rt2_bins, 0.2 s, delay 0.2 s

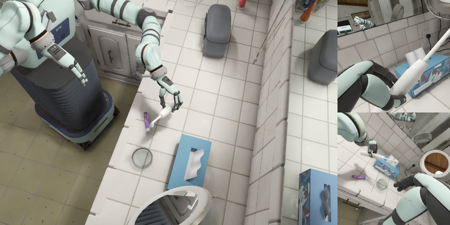R 480 -148 308, 0 0 -100, 100 0 0, 81, tips 13 -10 103, 18 89 104, 3 90 105. L 745 4 146, 28 -47 -84, -96 -22 -20, 22, tips 13 -23 104, 17 -57 105, 3 -58 105. Camera 968 -386 970, -23 40 -89, 82 57 4

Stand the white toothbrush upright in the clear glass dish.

0 128 128 128 128 128 128 0 128 128 128 128 128 128 128 128 128 128 106 128 102 123 129 232 128 128 128 128 128 128 128 128 128
